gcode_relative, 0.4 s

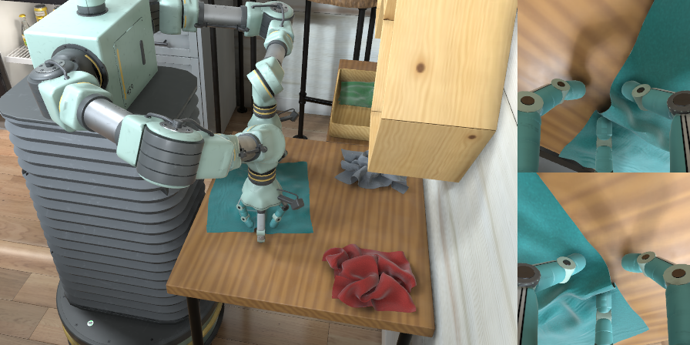R 453 -184 15, 0 0 -100, -77 -64 0, 44, tips 0 -30 146, 25 15 146, -26 15 146. L 406 76 15, 0 0 -100, 94 -35 0, 44, tips 0 30 146, 26 -15 146, -26 -14 146. Base. Camera 621 -1022 846, -16 77 -62, 98 21 0

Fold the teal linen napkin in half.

T1 G91 G1 X-0.4 Y0.4 Z0.1 A0.0 B0.0 C0.0 S22.4
T1 M100 (thumb) 0.0 4.8 -1.1
T1 M100 (index) -5.8 -3.3 -1.9
T1 M100 (middle) 6.6 -3.8 -2.0
T2 G91 G1 X0.0 Y-0.9 Z0.2 A0.0 B0.0 C0.0 S22.1
T2 M100 (thumb) 0.0 -4.8 -0.6
T2 M100 (index) -5.7 3.6 -1.6
T2 M100 (middle) 6.9 4.4 -2.0
